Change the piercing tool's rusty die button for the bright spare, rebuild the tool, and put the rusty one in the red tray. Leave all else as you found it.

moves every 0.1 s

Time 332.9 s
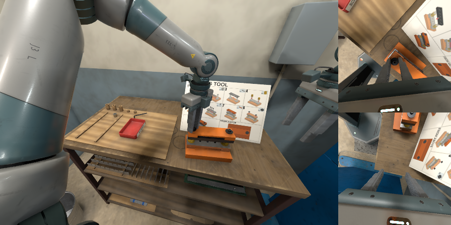C533 R614573326500600500511500599078e650523251 L525585343500600500575500566029e452478324 E522533

hold
hold
hold
L501499499500501500500
L501499498500519500500e491517518
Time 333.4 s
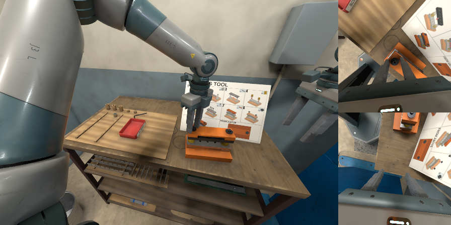C533 R614573326500600500511500599078e650523251 L525585343500600500576500565040e452478324 E522533

L500499498500541500500
L500499499500561500500
L499499500500572500500
L500499500500577500500
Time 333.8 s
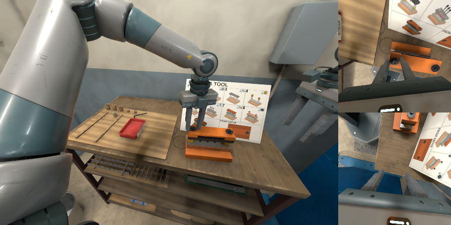C533 R614573326500600500511500599078e650523251 L525585343500600500598500521040e447486332 E522533

L500499499500578500500
L501500499500578500500
L501500499500578500500e493531522
L501500499500579500500
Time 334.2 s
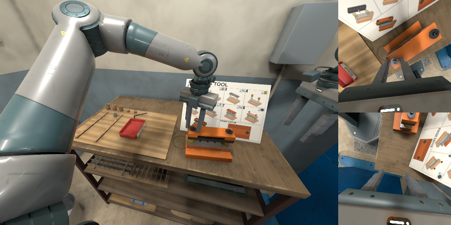C533 R614573326500600500511500599078e650523251 L525585343500600500575500434040e443496340 E522533

L500499498500579500500
L500499498500579500500e496528517
L500499498500579500500
L500500499500579500500
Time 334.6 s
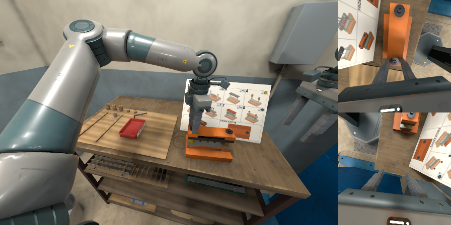C533 R614573326500600500511500599078e650523251 L525584343500600500502500400040e442504345 E522533

L501500499500579500500e499526514
L501500499499579500500
L501500499500579500500
L500500498500579500500e501524511
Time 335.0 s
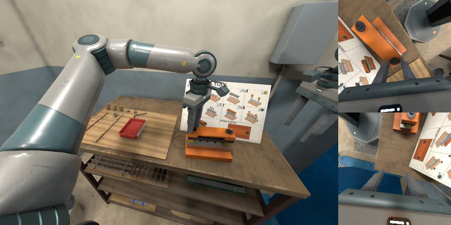C533 R614573326500600500511500599078e650523251 L525585343500600500427500431040e441512349 E522533

L500500499500578500500
L500499498500577500500
L500499499500575500500e503516506
L501499499500575500500
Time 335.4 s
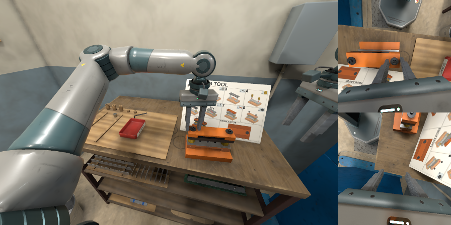C533 R614573326500600500511500599078e650523251 L525585343500600500400500505040e441519352 E522533

L501500499500575500500e503513505
L501500498500577500500
L500501499501578500500
L500501499501564500500e504515505
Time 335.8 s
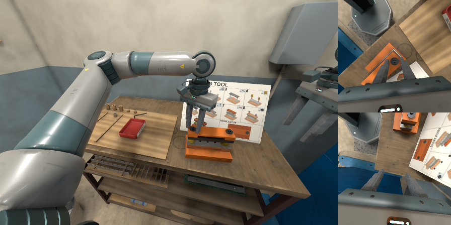C533 R614573326500600500511500599078e650523251 L525585343500600500434500575040e442523354 E522533

L500501499501542500460
hold
L500499499500508501500
hold
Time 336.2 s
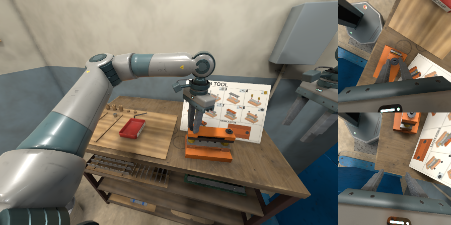C533 R614573326500600500511500599078e650523251 L525585343500600500456500590029e442525354 E522533

hold
L500499499501486500500
L500499499501463500500
L500499499501442500500
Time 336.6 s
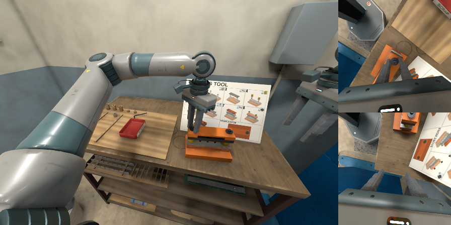C533 R614573326500600500511500599078e650523251 L525585343500600500447500585029e442525354 E522533

L500499499500429501500e499483494
L500499499500424501500
L500499499500422501500
L500499499500421500500e500477491
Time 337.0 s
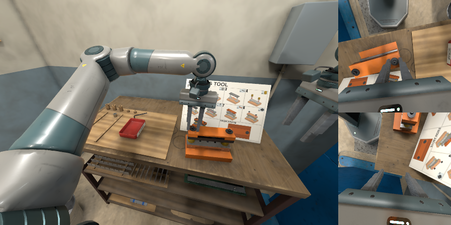C533 R614573326500600500511500599078e650523251 L525585343500600500401500515029e441519352 E522533

L500499499501421500500
L500499499501421501500
L500499499500421501500
L500499499500421500500e502477489
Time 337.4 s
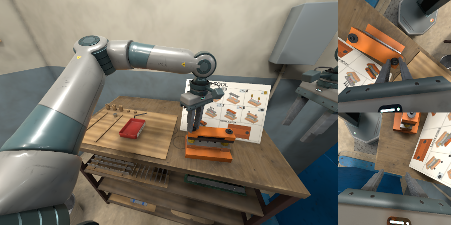C533 R614573326500600500511500599078e650523251 L525585343500600500422500437029e441513350 E522533

L500499499500421500500
L500499499500421501500
L500499499500421501500e505474486
L500499499500421501500
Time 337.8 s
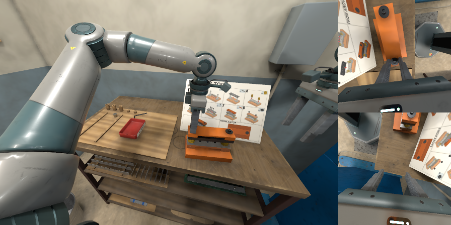C533 R614573326500600500511500599078e650523251 L525585343500600499494499400029e442506346 E522533

L500499499501421501500
L500499499501421500500e507473482
L500499499501421501500
L500499499501421500500
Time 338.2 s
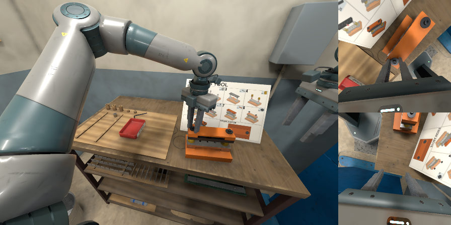C533 R614573326500600500511500599078e650523251 L525585343500600500570500428029e443497341 E522533

L500499499500421501500e512471478
L500499499501421501500
L500499499500421501500
L500499499501421501500
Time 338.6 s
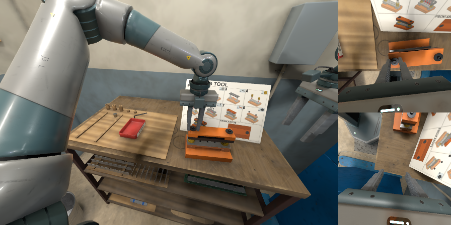C533 R614573326500600500511500599078e650523251 L525585343500600499600500503029e446488334 E522533

L500499499501421501500
L500499499501435501500
L500499499501457501500
hold
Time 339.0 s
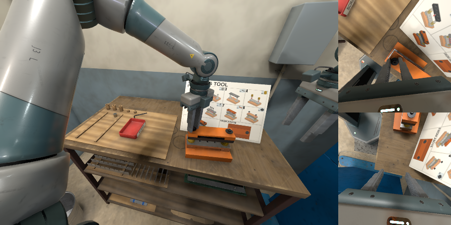C533 R614573326500600500511500599078e650523251 L525585343500600500578500563029e451480326 E522533

L500499499500492500500
hold
hold
L500499499500500500510
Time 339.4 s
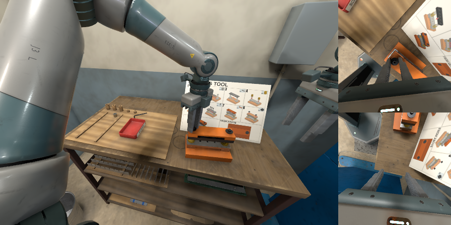C533 R614573326500600500511500599078e650523251 L525585343500600500576500566033e451479325 E522533

hold
hold
L500499498500514500500e495512513
L501499498500537500500
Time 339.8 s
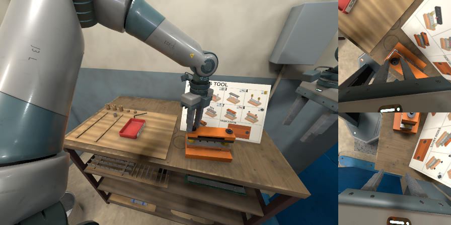C533 R614573326500600500511500599078e650523251 L525585343500600500579500561039e451480326 E522533

L500499499500558500500
L500499500500571500500
L500499500500576500500
L500499499500578500500
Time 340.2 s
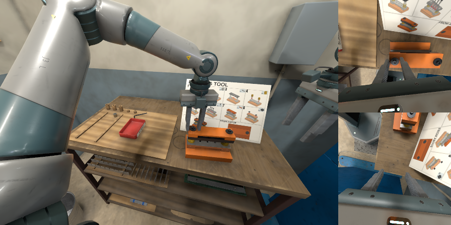C533 R614573326500600500511500599078e650523251 L525585343500600500600500494039e446488334 E522533

L500499499500578500500
L501500499500578500500
L501500499500578500500e494531521
L501500499500579500500
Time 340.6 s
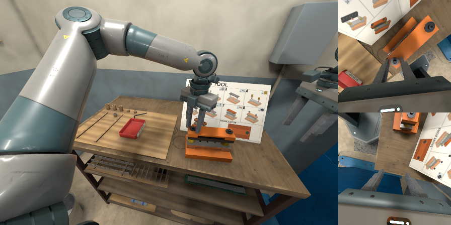C533 R614573326500600500511500599078e650523251 L525585343500600500571500430039e443498341 E522533

L501499499500579500500e496527517
L500500498500579500500
L500500498500579500500
L500500499500579500500e498527514
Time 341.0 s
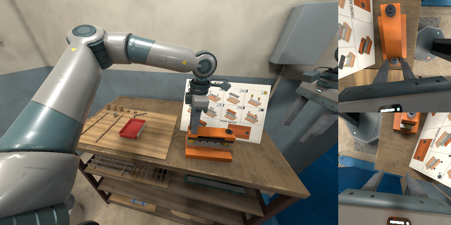C533 R614573326500600500511500599078e650523251 L525585343500600500485500401039e441507346 E522533

L500500499500579500500
L501499499500579500500e501524511
L501499498500579500500
L501499498500579500500
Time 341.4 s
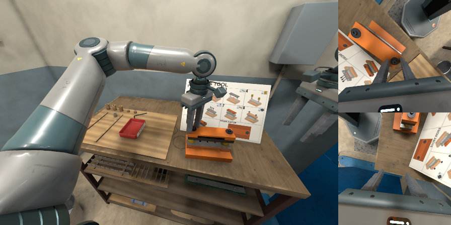C533 R614573326500600500511500599078e650523251 L525585343500600500417500444039e441514350 E522533

L500500498500577501500e503522509
L500500499500575501500e503515506
L500500499500574501500e503512505
L501499499500575500500
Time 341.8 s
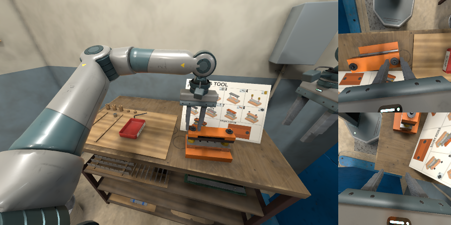C533 R614573326500600500511500599078e650523251 L525585343500600500402500520039e441519352 E522533

L501500499500577500500e503519507
L500501499500578500500
L500502499500568500500e503516505
L500501498500547500500
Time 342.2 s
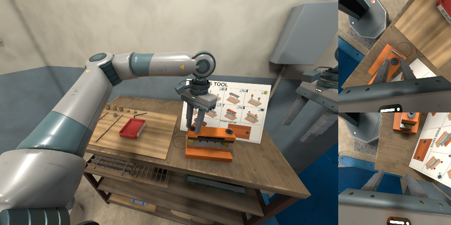C533 R614573326500600500511500599078e650523251 L525585343500600500444500583039e442525354 E522533

L501500499500525500461
hold
hold
hold
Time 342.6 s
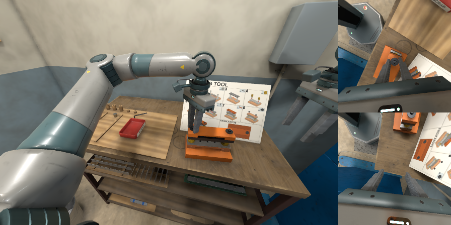C533 R614573326500600500511500599078e650523251 L525585343500600499457501590029e442526355 E522533

L500499499501490500500
L500499499501468500500
L500499499501446500500
L500499499500431501500e500484495
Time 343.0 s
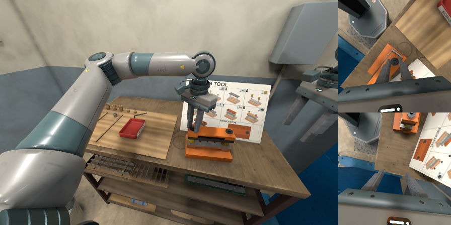C533 R614573326500600500511500599078e650523251 L525585343500600500430500571029e442524354 E522533

L500499499500424501500
L500499499500422501500
L500499499501421501500e500479492
L500499499501421501500
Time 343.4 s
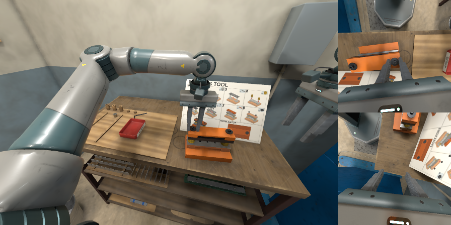C533 R614573326500600500511500599078e650523251 L525585343500600500400500498029e441519352 E522533

L500499499501420500500e500477490
L500499499500420500500
L500499499500421500500e501476489
L500499499500421500500
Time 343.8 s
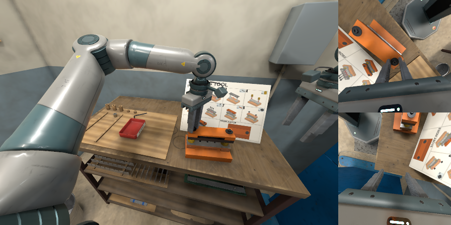C533 R614573326500600500511500599078e650523251 L525585343500600500427500432029e441512349 E522533

L500499499500421501500
L500499499500421501500e505474486
L500499499500421501500
L500499499501421501500
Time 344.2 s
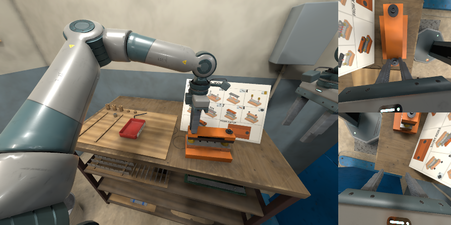C533 R614573326500600500511500599078e650523251 L525585343500600499511499401029e442504345 E522533

L500499499501421501500e507473483
L500499499501421501500
L500499499500421500500
L500499499501421500500e510471479
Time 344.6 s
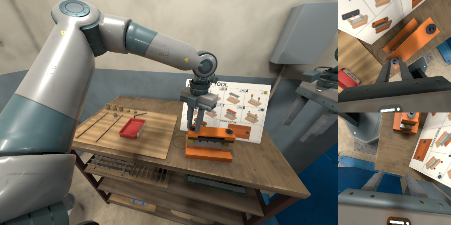C533 R614573326500600500511500599078e650523251 L525585343500600500581499441029e443496340 E522533

L500499499500421500500
L500498499500421501500
L500498499500421501500e517469473
L500497499500421501500
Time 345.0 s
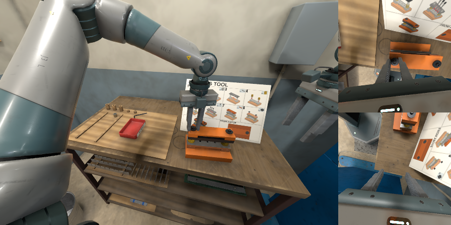C533 R614573326500600500511500599078e650523251 L525585343500600499598500520029e447487333 E522533

L500497499501431501500
L500497499501453501500
hold
hold
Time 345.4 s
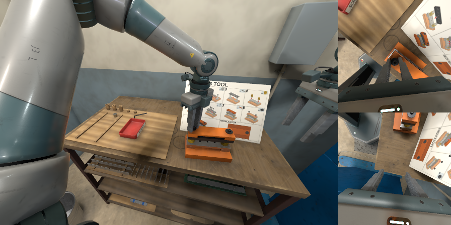C533 R614573326500600500511500599078e650523251 L525584343500600500577500564029e451480326 E522533

R500500499
L500499499500499500500
hold
hold
L501501498e499505505
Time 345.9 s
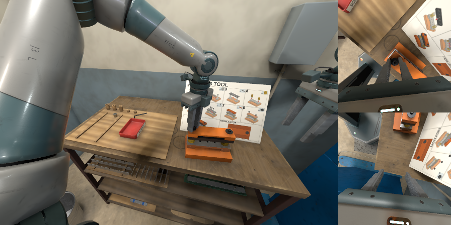C533 R614573326500600500511500599078e650523251 L525584343500600500575500566029e451479325 E522533

L501501498500500500513e499507507
hold
L500500499
L500500499
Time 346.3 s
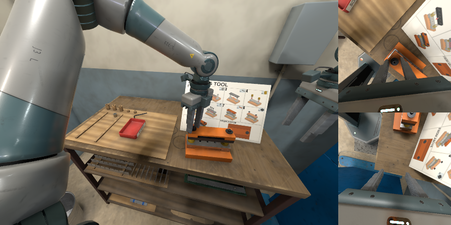C533 R614573326500600500511500599078e650523251 L525585343500600500575500566042e450480326 E522533

L500495499500501500500e498504504
L501486498500503500500e493506507
L504479498500514500536e491511512
L510480498500534500500
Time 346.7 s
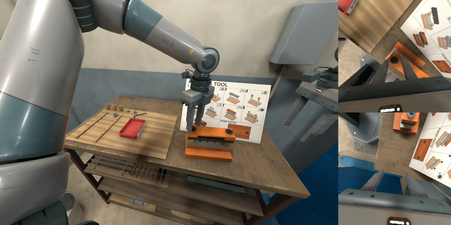C533 R614573326500600500511500599078e650523251 L526581343500600500580500560061e449482328 E522533

L515485497500554500500
L519492497500567500500
L521496497500572500500
L521499496500574500500
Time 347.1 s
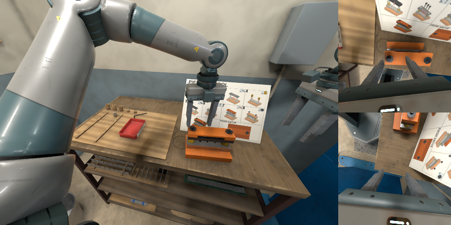C533 R614573326500600500511500599078e650523251 L531578342499600500600501497078e449489335 E522533

L521499496500575500500e514530521
L521500496500575499500e515529519
L521500496500575499500
L521500496500575499500
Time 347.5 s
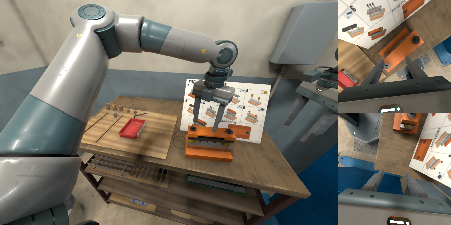C533 R614573326500600500511500599078e650523251 L537578342500600500575500434078e453497341 E522533

L520500496500575500500
L520499496500574500500e519527514
L517499496500564500500e517522511
L512499497500543500500
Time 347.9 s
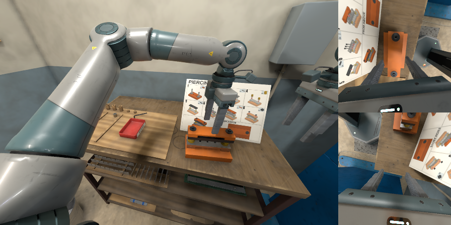C533 R614573326500600500511500599078e650523251 L543578341500600500501500400078e458506345 E522533

L507500497500523500500
L503500499
hold
hold
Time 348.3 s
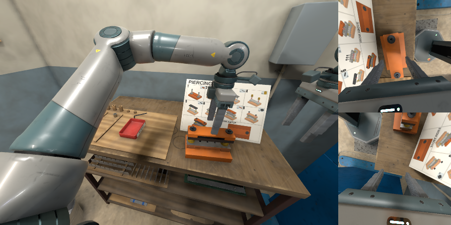C533 R614573326500600500511500599078e650523251 L544578341500600500488500401078e460507346 E522533

hold
L500510499
L500521499
L500530499
L500531499
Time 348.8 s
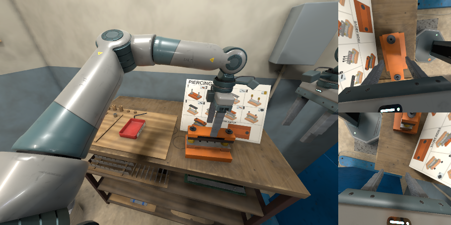C533 R614573326500600500511500599078e650523251 L544583341500600500488500401078e460510347 E522533

L500523499
L500514498
hold
hold
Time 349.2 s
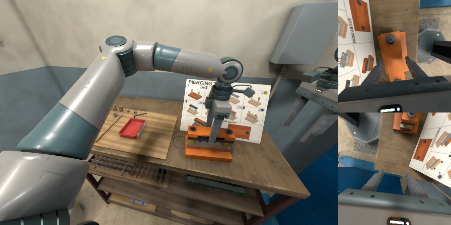C533 R614573326500600500511500599078e650523251 L544589341500600500488500401078e460513348 E522533

hold
L500499499500500500460
L500499499500500500460
L500499499500500500460
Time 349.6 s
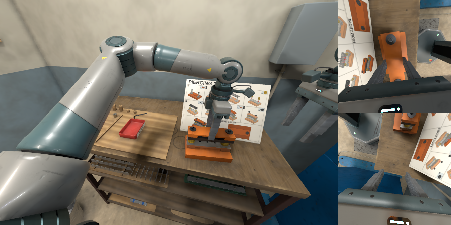C533 R614573326500600500511500599078e650523251 L544589341500600500488500401056e460513348 E522533

L500499499500500500490
L500498499500500500490
L500495499500500500490
L500491499
L500486499
L501482498
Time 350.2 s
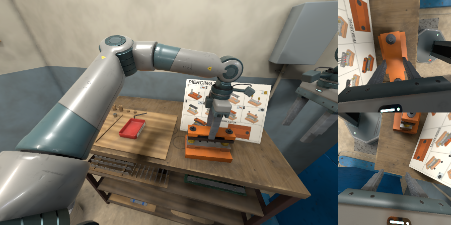C533 R614573326500600500511500599078e650523250 L544588341500600499488499401056e460513348 E522533

L501481498
L501480498
L500484498
hold
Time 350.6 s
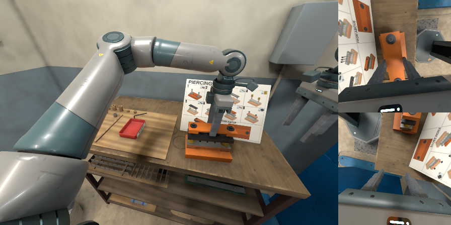C533 R614573326500600500511500599078e650523250 L544583341500600500488500401056e460510347 E522533

L500493499
hold
hold
hold
L500487498
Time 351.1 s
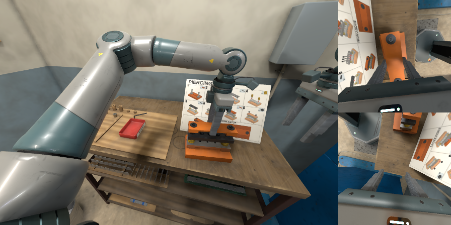C533 R614573326500600500511500599078e650523250 L544583341500600500488500401056e460510347 E522533

R498499499 L498478500
R489499500 L492471505500504499500e490490496
R477499503e491494513 L483472511500509499500e482493498
R460499507e485491522 L470479521500515500500e470501503
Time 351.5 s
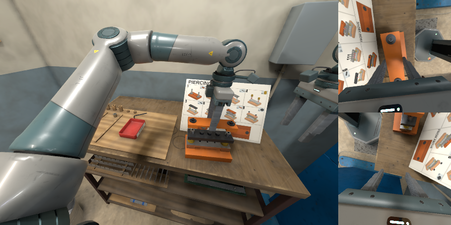C533 R612573326500600500511500599078e649523252 L543577342500600500486500401056e457508346 E522533

R445499511e479488531 L458487529501521500500e460509508
R435499513e474488537 L448493538501526500500e451516511
R430500514e470487541 L441496542500530500500e445520510
R428500513e467488542 L438497544500531500500e444522508
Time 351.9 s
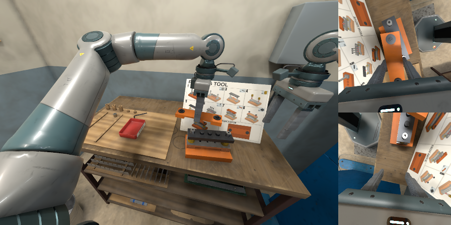C533 R594573330501600500511500599078e642518261 L529574352500600500461500408056e444511348 E522533

R428500513e464488543 L436496545500532500500e444522505
R428499513e461489543 L436496545500532501500e447522503
R428499513e458489542 L436496546501533501500e450521500
R428499513e455490542 L437497545501532501500e453521498
